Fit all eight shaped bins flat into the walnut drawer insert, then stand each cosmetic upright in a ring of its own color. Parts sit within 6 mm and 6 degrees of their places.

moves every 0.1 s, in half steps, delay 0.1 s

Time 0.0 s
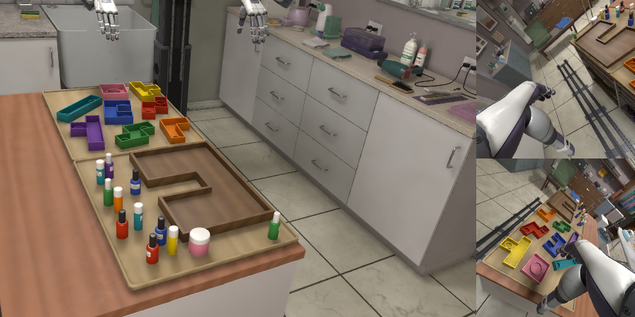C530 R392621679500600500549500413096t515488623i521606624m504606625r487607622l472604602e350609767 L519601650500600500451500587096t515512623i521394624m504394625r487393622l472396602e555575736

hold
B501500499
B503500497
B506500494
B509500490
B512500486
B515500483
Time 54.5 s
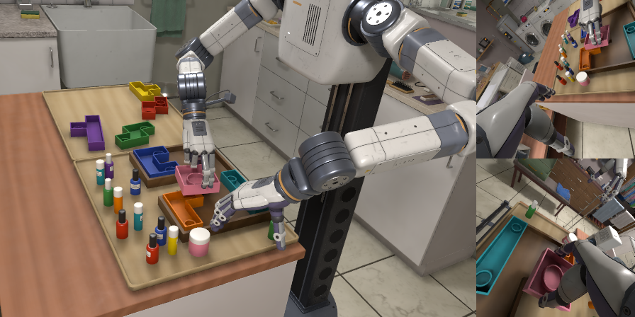C530 R494654498500600501535501406090t515496625i523601626m507600625r490542556l478542551e476611604 L519629412500600500589500454096t515512623i521394624m504394625r487393622l472396602e615562423

R547504423498480500500
R536512441498484500500t500530501m500481500r500501500
R522512462498490500500
hold
R502500499
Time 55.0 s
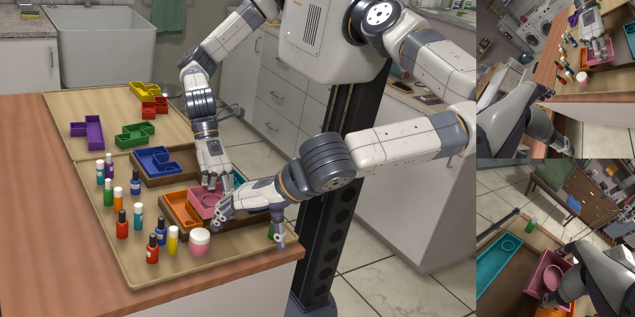C530 R504657482500600501548500413090t515496625i523601626m507600625r490543556l478542551e480611583 L519629412500600500589500454096t515512623i521394624m504394625r487393622l472396602e615562423

hold
hold
R503504503
R505508505502500499500
R505508503
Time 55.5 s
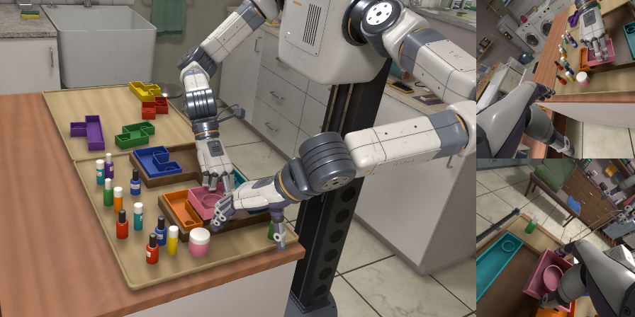C530 R505657482500600500548500412090t515495625i523600626m507600626r490543556l478542551e480612583 L519629412500600500589500454096t515512623i521394624m504394625r487393622l472396602e615562423

R502506500
R500506500
R500508502
R500506502
R500506502
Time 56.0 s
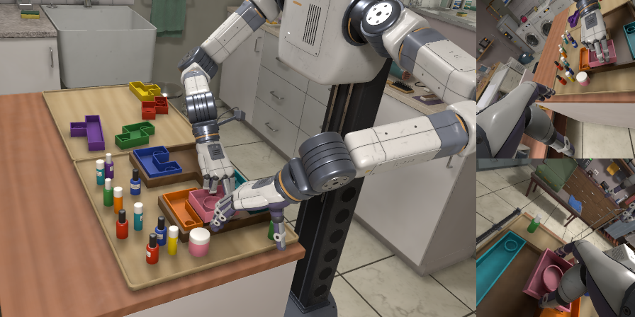C530 R505659483501600501548501412090t515495625i523600626m507600626r490543556l478542551e481612583 L519629412500600500589500454096t515512623i521394624m504394625r487393622l472396602e615562423

R500506500
R500508500
R500508500
R500508500
R500510500
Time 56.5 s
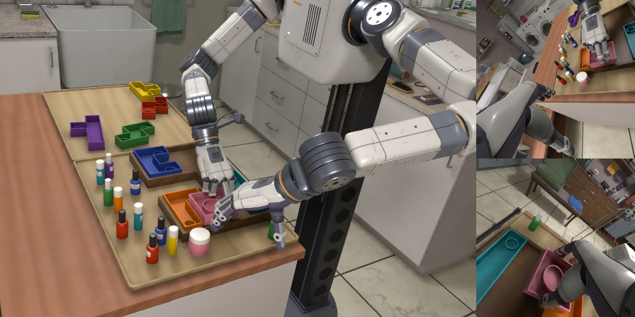C530 R505661483501600501548501412090t515495625i523600626m507600626r490543556l478542551e481613583 L519629412500600500589500454096t515512623i521394624m504394625r487393622l472396602e615562423

R500512500
R500512500
R500512500
R499512498
R497510495
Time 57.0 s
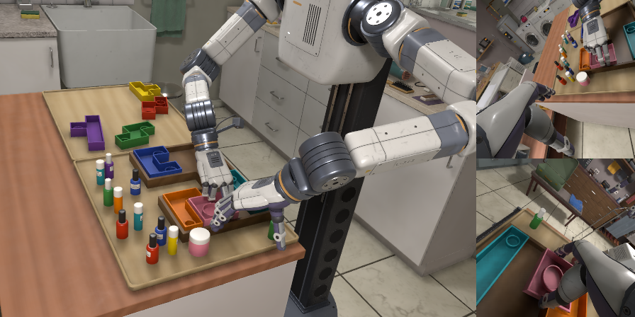C530 R505665483501600501548501412090t515495625i523600626m507600626r490543556l478542551e482614583 L519629412500600500589500454096t515512623i521394624m504394625r487393622l472396602e615562423

hold
R500502500
R500500500
hold
Rt501523501i500491502m499487500
Rt500508501i500497501m500495500
R500498500t500499500i500501500m500501500
R500494500t500497500i500502499m500503500
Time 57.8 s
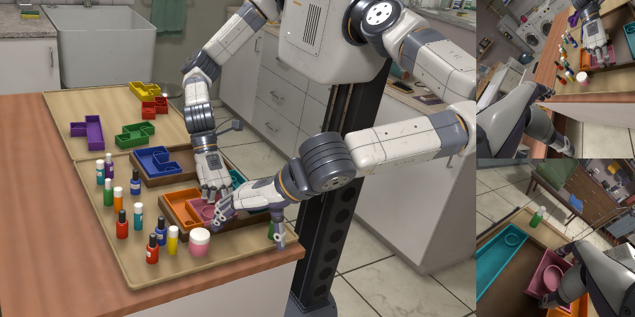C530 R505666482501600501548501412091t515494624i524601626m506600625r490543556l478542551e483614583 L519629412500600500589500454096t515512623i521394624m504394625r487393622l472396602e615562423

R498490501t500496499m500505500
R497474503
R491460512i500503499
R472460538500498500500t500498500i500505499r500499502l500499501e468482537
R452472566500496500500t500498500i500506498m500501500r500500504l501497503
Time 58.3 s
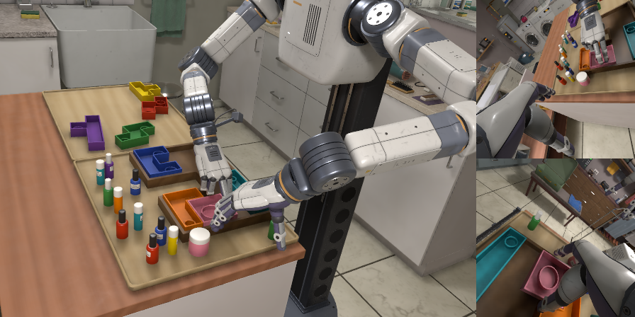C530 R503659484501600501548500412096t515490623i523599626m506605625r490543556l478542551e481613584 L519629412500600500589500454096t515512623i521394624m504394625r487393622l472396602e615562423

R439486584500496500500r500499504l501498505
R436496587500496500500i500503499r500498507l501499503
R436500587500496500500l500500502
R439500585500496500500r500499504l500500502
R437500585502496500500t501499500r500500502
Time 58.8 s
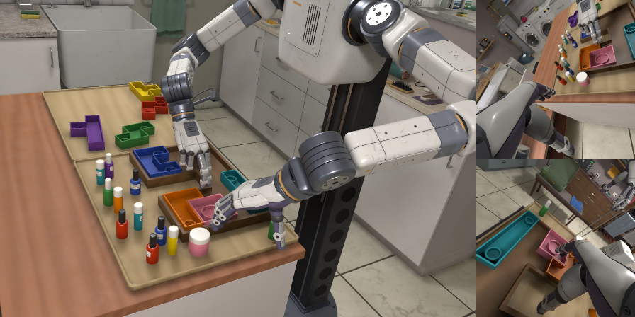C530 R487657507500600500552500414096t514488623i523606624m506606625r490540564l478539556e473608605 L519629412500600500589500454096t515512623i521394624m504394625r487393622l472396602e615563423

R436502587502494500500r500500502
R434500588l501500502
R436500587500496498500
R436500587500496498500
R436500587500494500500l500500501
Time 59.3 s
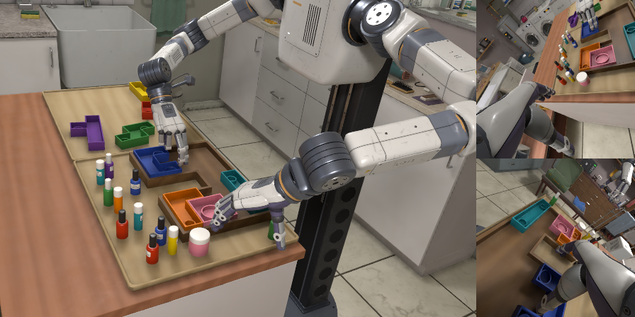C530 R470657530500600500555500417096t516487623i523606624m506606625r490540566l479539558e471601625 L519629412500600500589500454096t515512623i521394624m504394625r487393622l472396602e615563423

R436500587l500500501
R435500584502496500500
R437500585502496500500e502468542
R434500586500496500500
R436502587500496500500
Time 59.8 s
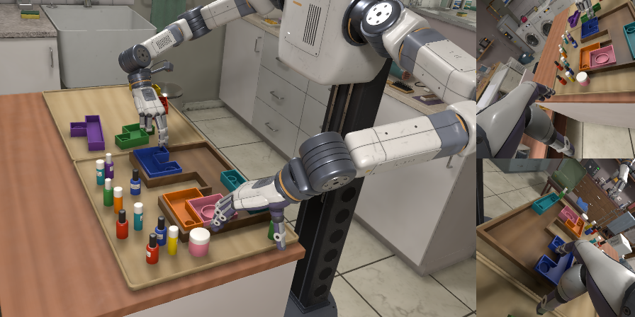C530 R452656553500600500558500419096t515487623i523606624m506606625r490540566l479539559e473594640 L519629412500600500589500454096t515512623i521394624m504394625r487393622l472396602e615562423

R437504585502496500500
R442506580502496500500
R446512573500496500500
R462526552500496500500
R477534531
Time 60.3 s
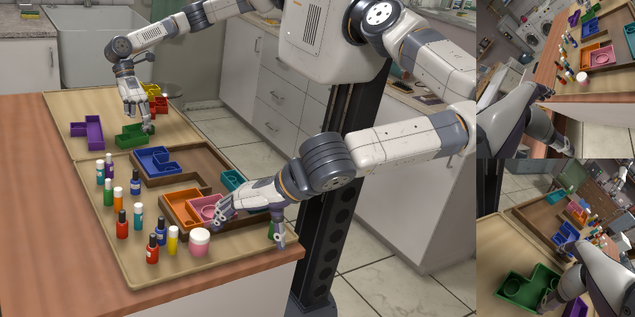C530 R437658575500600500561500421096t515487623i523606624m506606625r490540566l479539559e474589646 L519629412500600500589500454096t515512623i521394624m504394625r487393622l472396602e615562423

R491524512
R497510503
hold
hold
R502510499
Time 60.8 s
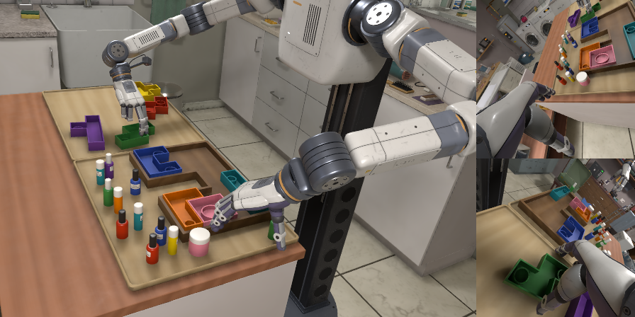C530 R435663577500600500562500422096t515487623i523606624m506606625r490540566l479539559e474591645 L519629412500600500589500454096t515512623i521394624m504394625r487393622l472396602e615562423

R502520499500498502500
R502526499
R500524500
R500516500
hold
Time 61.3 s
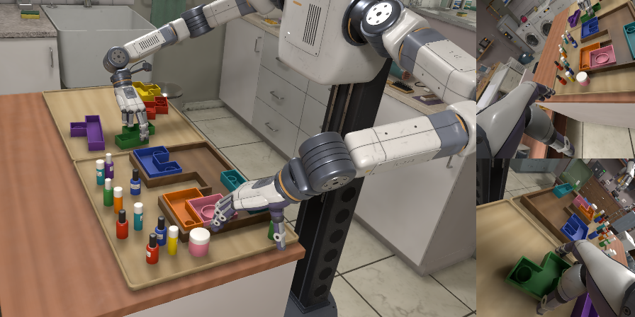C530 R435668577499600500563501422096t515487623i523606624m506606625r490540566l479539559e475593644 L519629412500600500589500454096t515512623i521394624m504394625r487393622l472396602e615562423

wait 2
Rt500505501i500493501m500495500
hold
Ri500493501
Rt500506501i501500500m500495500
Rt500501501m500495500
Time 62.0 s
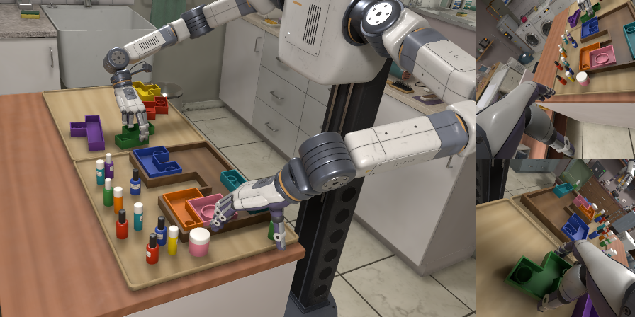C530 R435668577499600500563501422094t515491624i523599625m506601625r490540566l479539559e475593643 L519629412500600500589500454096t515512623i521394624m504394625r487393622l472396602e615562423

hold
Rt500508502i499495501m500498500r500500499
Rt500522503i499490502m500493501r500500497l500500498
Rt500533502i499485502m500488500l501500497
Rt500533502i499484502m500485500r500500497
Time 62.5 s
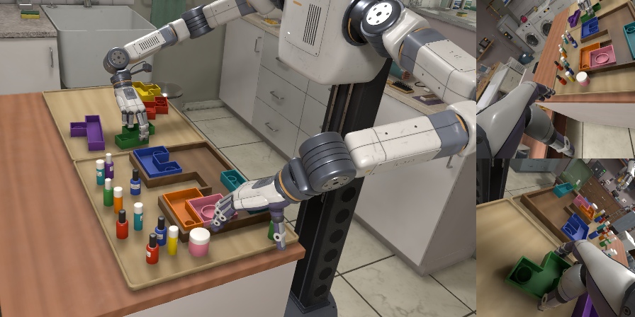C530 R435668577499600500563501422091t515493625i524599625m506599625r490540565l478539559e475593643 L519629412500600500589500454096t515512623i521394624m504394625r487393622l472396602e615562423

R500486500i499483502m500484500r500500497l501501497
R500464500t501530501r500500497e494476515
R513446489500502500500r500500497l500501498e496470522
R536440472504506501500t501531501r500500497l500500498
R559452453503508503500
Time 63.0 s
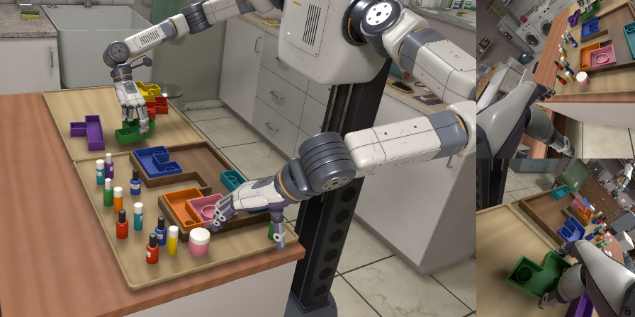C530 R436662576499600500562501422089t515495625i524599626m506599626r490540561l479540555e474589646 L519629412500600500589500454096t515512623i521394624m504394625r487393622l472396602e615562423

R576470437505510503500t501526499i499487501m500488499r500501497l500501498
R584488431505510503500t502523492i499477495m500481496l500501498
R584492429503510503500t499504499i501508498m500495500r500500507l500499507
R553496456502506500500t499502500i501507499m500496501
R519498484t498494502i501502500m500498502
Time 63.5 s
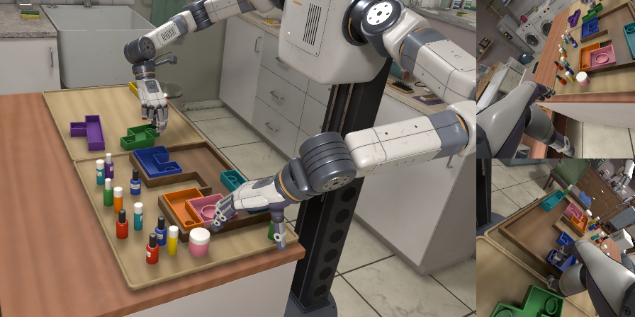C530 R455654561496600505555507417022t517536622i522572625m506573623r490541559l478540553e475589648 L519629412500600500589500454096t515512623i521394624m504394625r487393622l472396602e615562423

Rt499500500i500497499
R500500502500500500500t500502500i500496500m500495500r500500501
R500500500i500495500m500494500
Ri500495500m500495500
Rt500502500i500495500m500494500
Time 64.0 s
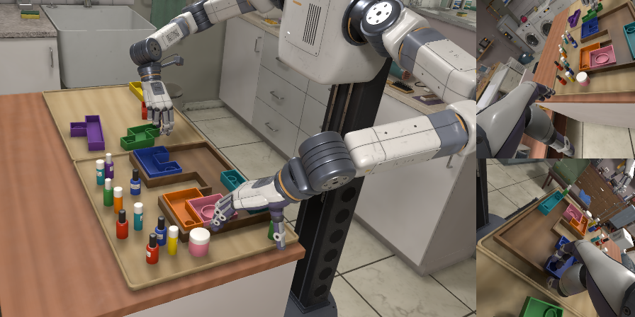C530 R458654559496600506554507416027t515533624i523578626m506571626r490540566l478539560e475589647 L519629412500600500589500454096t515512623i521394624m504394625r487393622l472396602e615562423

Rt500484500i500501500m500508500
Rt501477501i500514500m500517500
Rt500462500i500526500m500533500
Rt500467499i500529499m500528501
Rm500520500
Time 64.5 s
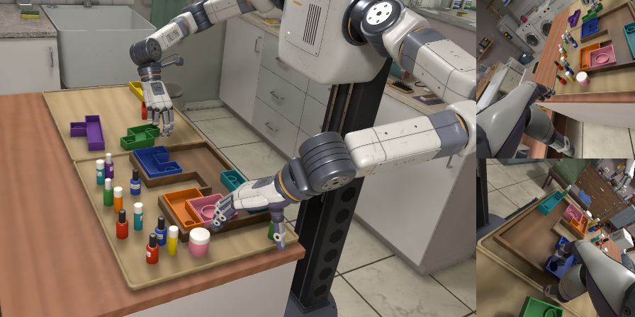C530 R458654558496600506554507416059t515511626i523587626m506584626r490540566l478539560e475589647 L519629412500600500589500454096t515512623i521394624m504394625r487393622l472396602e615562423

Rt500489498m500511499
hold
hold
hold
hold
